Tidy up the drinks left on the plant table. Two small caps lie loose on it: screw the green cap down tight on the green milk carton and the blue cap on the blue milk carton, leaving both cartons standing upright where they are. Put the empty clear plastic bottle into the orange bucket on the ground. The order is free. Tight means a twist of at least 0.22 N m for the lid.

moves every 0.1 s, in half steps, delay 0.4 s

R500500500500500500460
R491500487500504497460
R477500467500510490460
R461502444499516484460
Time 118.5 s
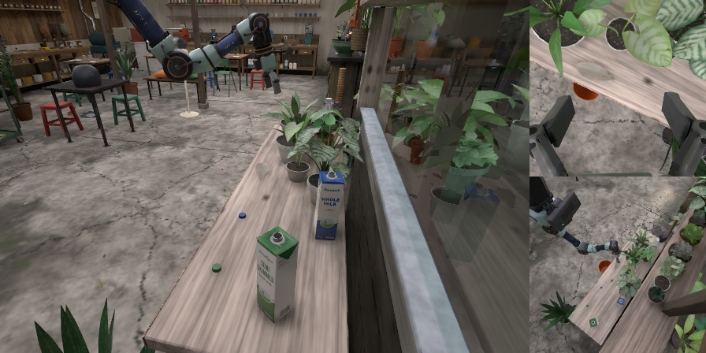C528 R506560535525596507528499404096e424535514

R452502428499520481466
R445502419499522478500
R444502417500524476500
R441502416500524476500
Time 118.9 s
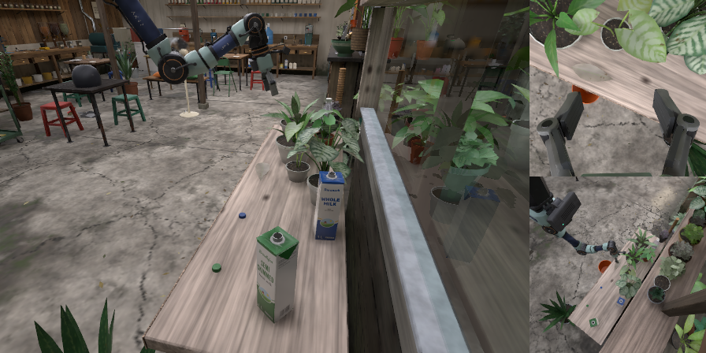C528 R503560531530595506524498403073e420537513

R443502415498524477500
R445502419498524477500
R444500417498524477500
R444500417498524477500
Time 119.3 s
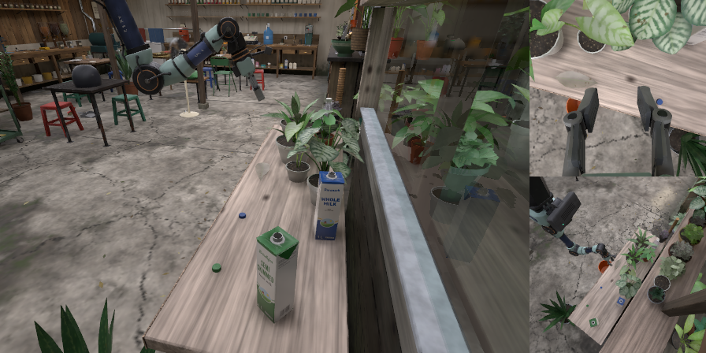C528 R490560512548588499505496400046e395546505

R443502415497526475500
R443502415499526474500
R441500416500524476500
R448500426498522480500
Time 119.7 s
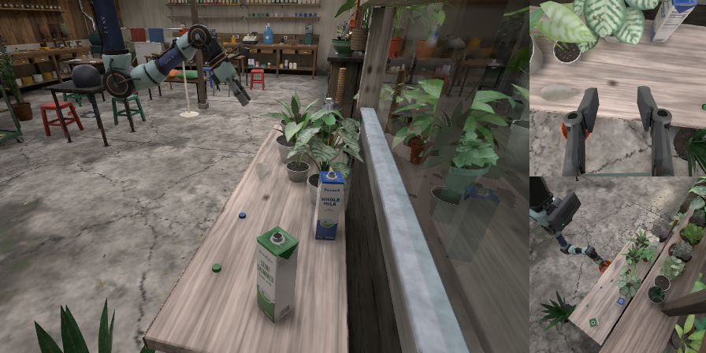C528 R478560495560579489487496401046e374547504

R461502444499518484500
R478500464498512490500
R491500484
hold
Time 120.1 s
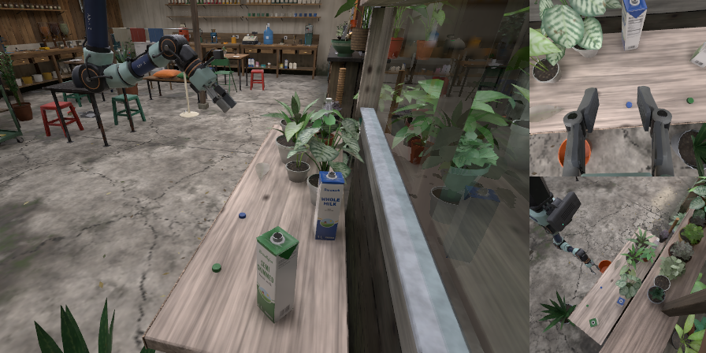C528 R466560478570568478470499405046e355543511

hold
hold
R500502500
R500508500e498508501
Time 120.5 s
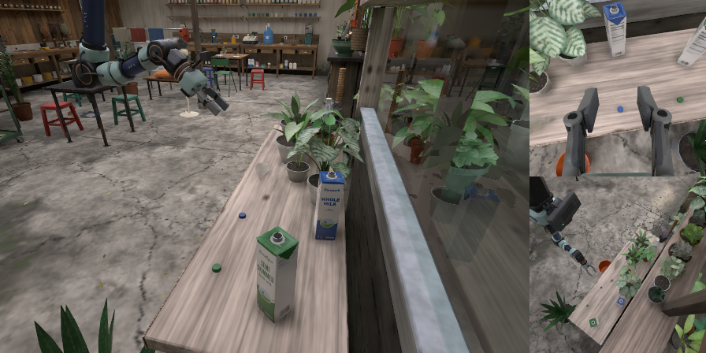C528 R463560473572564473465500406046e352541514

R500516500e498516501
R500524500e500524500
R500530500e501532502
R500536500e501538502
R500544500e498540501
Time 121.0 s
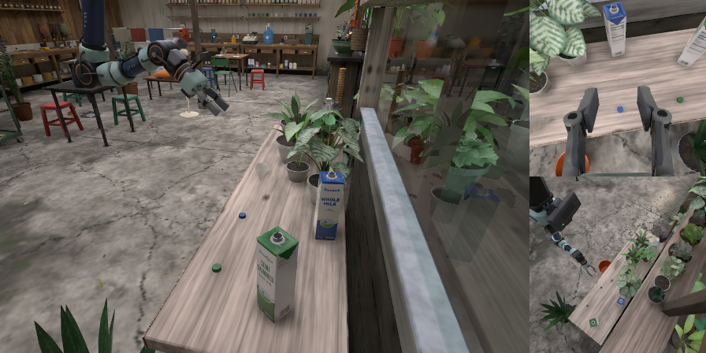C528 R463561473572564473465500406046e351542514

R500550500e497540502
R500548500e497540502
R500546500e498540501
R500542500e498542501
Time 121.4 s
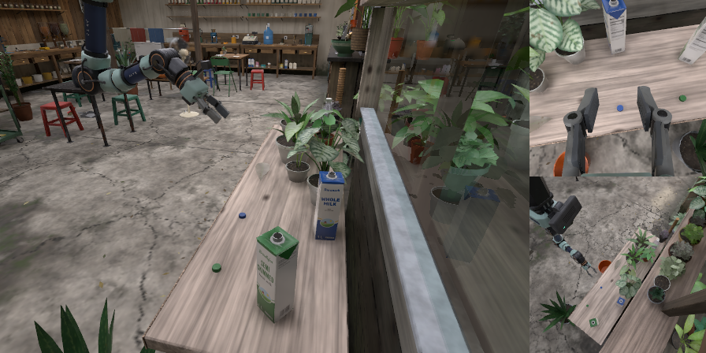C528 R463567473572565473465500406046e351548514

R500540500e498542501
R500538500e501542502
R500540500e500542500
R500542500e498542501
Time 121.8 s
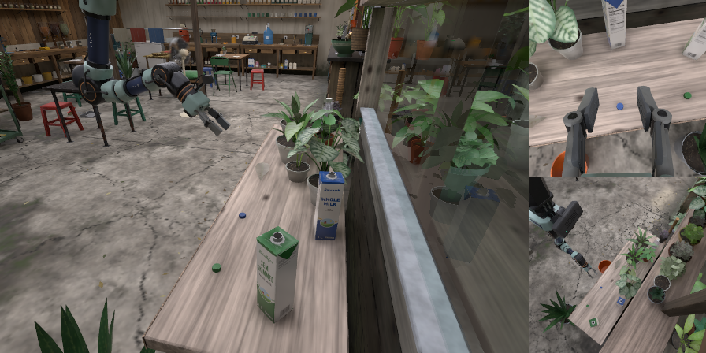C528 R463579473572564473465500406046e351559514

R500542500e500542500
R500542500e498542501
R500542500e500542500
R500540500e500542500
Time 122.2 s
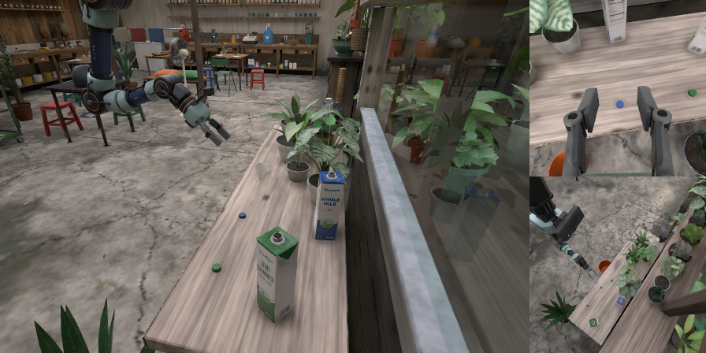C528 R463587473572564473465500406046e351567514

R500538500e500542500
R500544500e498542501
R500544500e498542501
R500542500e500542500
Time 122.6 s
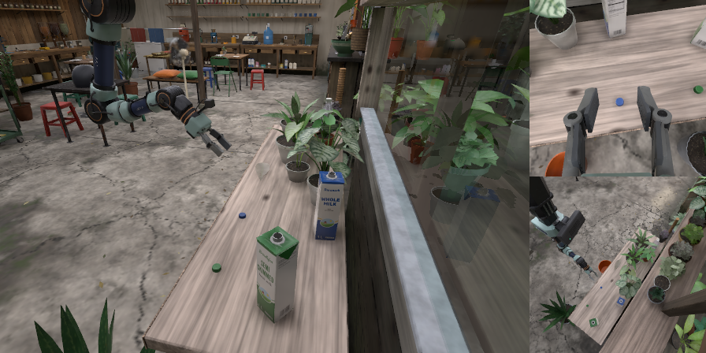C528 R463595473572564473465500406046e351574514

R500538500e500542500
R500542500e500542500
R500542500e498542501
R500540500e500542500
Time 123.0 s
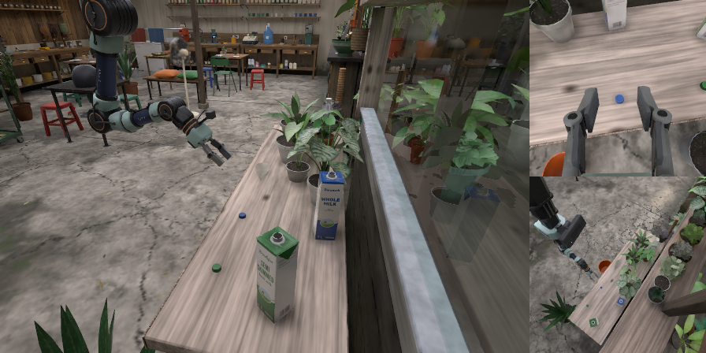C528 R463605473572564473465500406046e351585514

R500542500e500544500
R500544500e500542500
R500542500e500542500
R500540500e500542500
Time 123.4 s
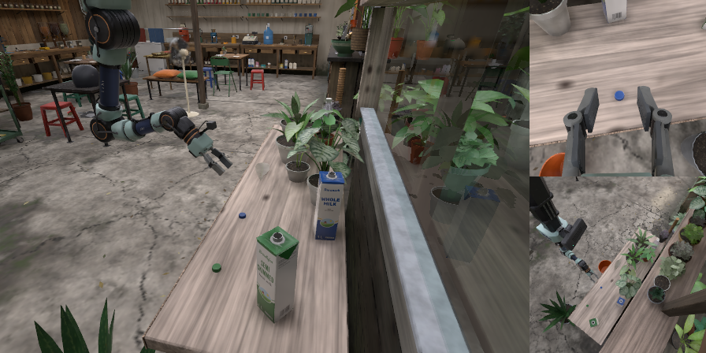C528 R463614473572564473465500406046e351594514

R500540500e500542500
R500542500e498542501
R500544500e498542501
R500542500e500542500
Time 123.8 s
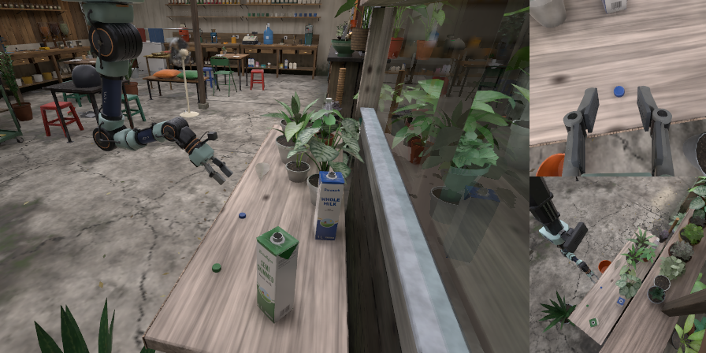C528 R463622473572564473465500406046e351601514

R500540500e500540500
R500540500e500542500
R500540500e500542500
R500538500e501542502
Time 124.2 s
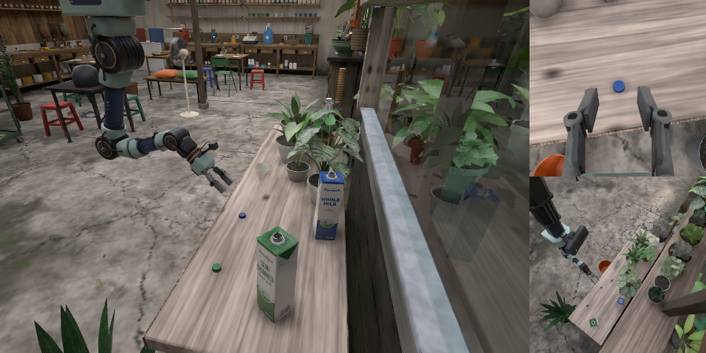C528 R463632473572564473465500406046e351612514

R500532500e503542500
R500524500e503536500
R500516500e503524500
hold
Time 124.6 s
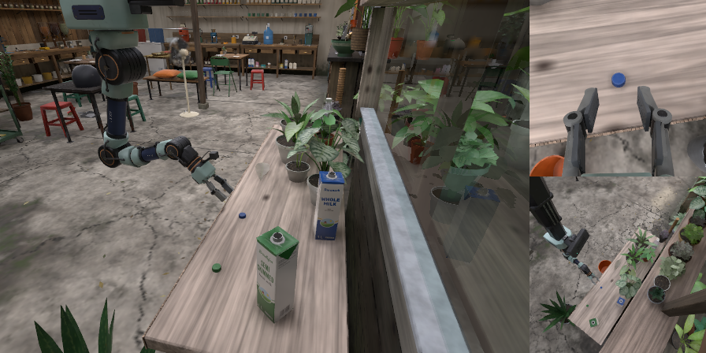C528 R463639473572564473465500406046e351618514

hold
R502502499
hold
hold
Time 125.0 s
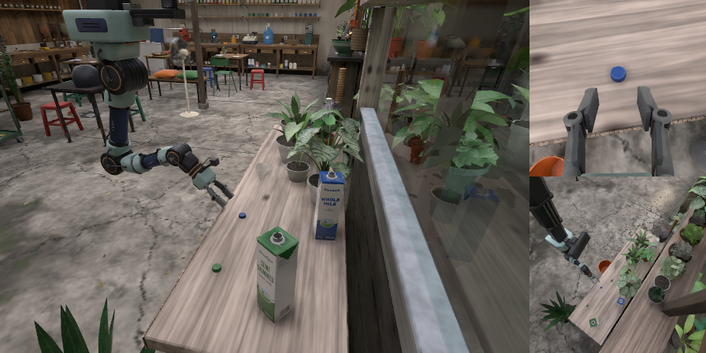C528 R463645473572564473465500406046e351626514

R503502500
R514510495
R529518489
R545526483502500499500
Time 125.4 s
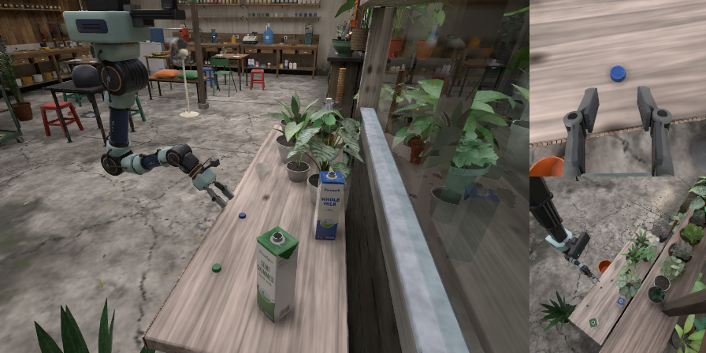C528 R463645473572564473465500406046e352626514

R549530483
R545532483
R534528489
R523524494
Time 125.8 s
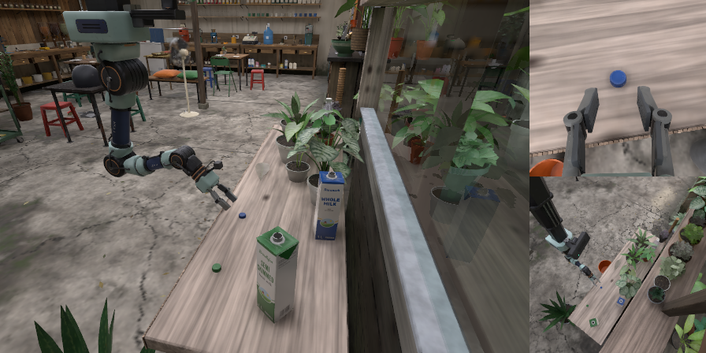C528 R469648471572564474465500406046e357628513

R512518496
R504510499
hold
hold
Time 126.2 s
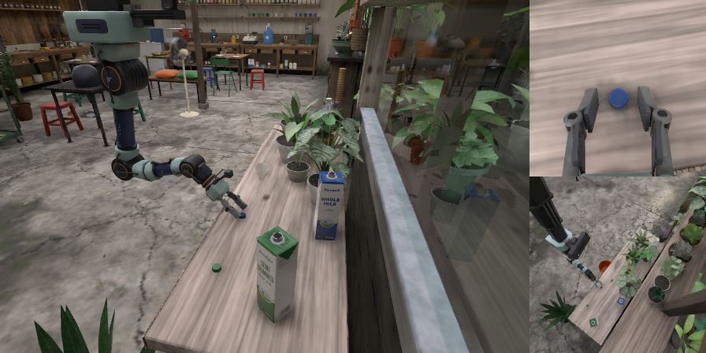C528 R476654468572564474465501406046e364630510

R500500500500500500471
hold
hold
hold
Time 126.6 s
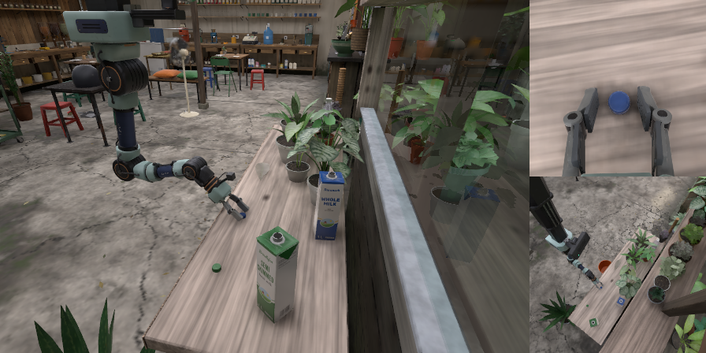C528 R477656468572564474465501406046e364630510

hold
hold
hold
hold
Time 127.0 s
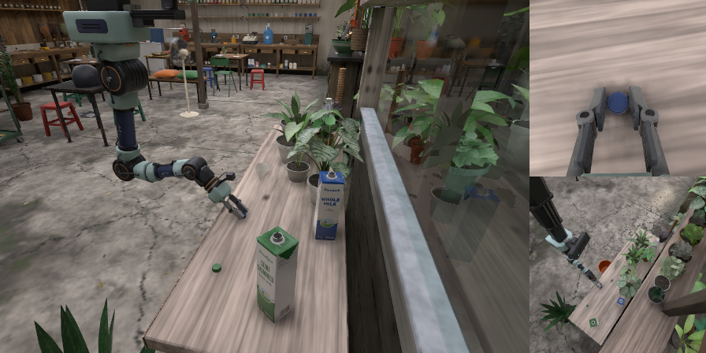C528 R477655468572564474465500406026e364630510

R500480500
R503456498500498500500
R520430491500490500500
R537414486500484500500
R546406482500480500500
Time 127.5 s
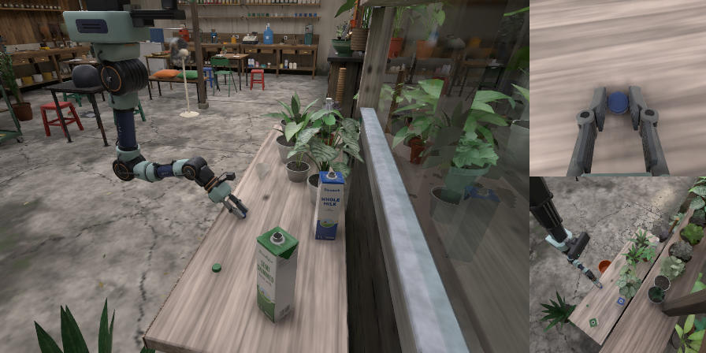C528 R477655468572564474465500406026e364630510

R548406481500478500500
R548406481500476500500
R548408481500478500500
R548408481500478500500
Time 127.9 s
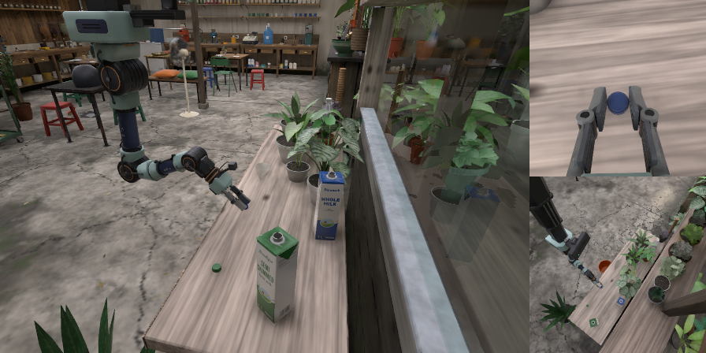C528 R482640467574564479473500404026e376631506

R548408481500478500500
R551412479500476500500
R556416478500474500500
R567426473500470500500
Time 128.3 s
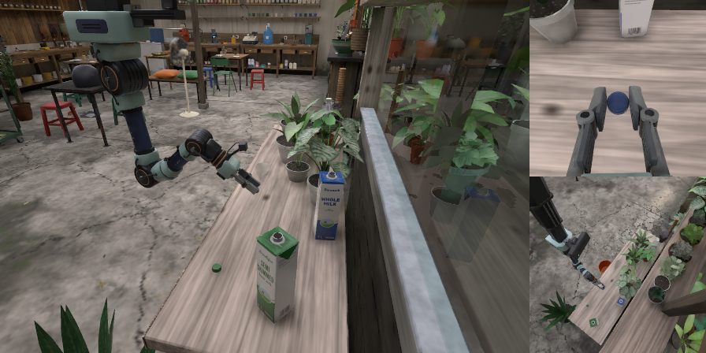C528 R490623463576564490487500401026e392631498

R577438470500468500500
R584456466499466498500
R590472464499464498500
R593484462500464497500
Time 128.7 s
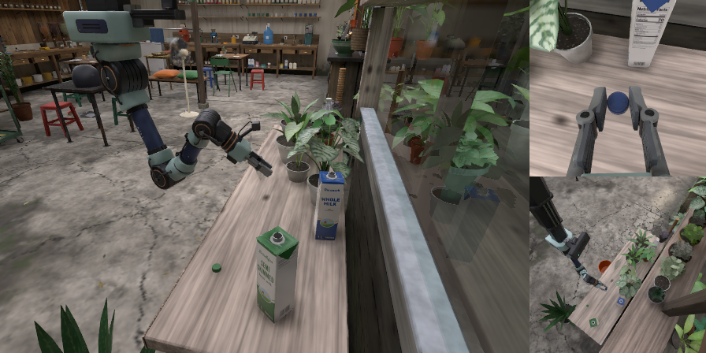C528 R501604459576564503504500400026e413623484

R593492462500466497500
R593498462500466500500
R593498462500466500500
R576496469499474498500
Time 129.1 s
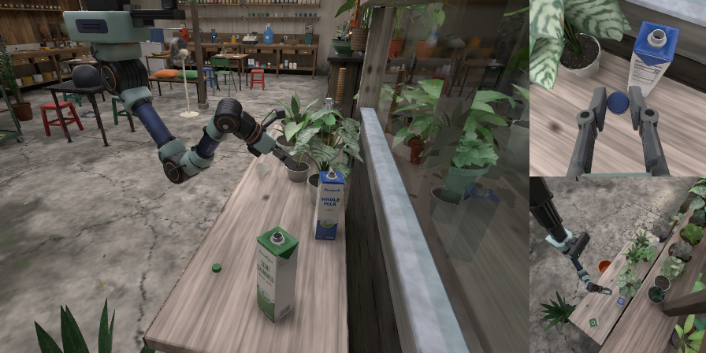C528 R521593450572565525533500406026e433604467

R557498477497480500500
R531502488497490500500
hold
R500508500
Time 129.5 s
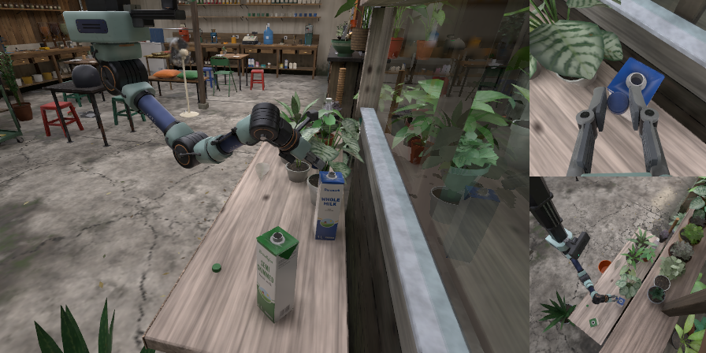C528 R540592443563564544557501418026e446580457

hold
hold
hold
hold
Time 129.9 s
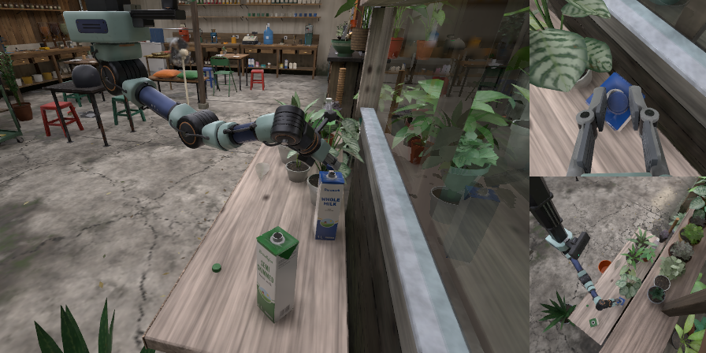C528 R546591440560564548562500422026e450571455

R500502500
hold
R500502500
hold
hold
